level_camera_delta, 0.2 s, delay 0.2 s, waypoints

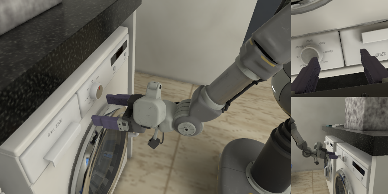R -86 436 464, -94 20 29, -29 0 -96, 77. Camera 1221, 3 64 77, 100 -5 0

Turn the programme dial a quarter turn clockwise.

R480510580506500521500
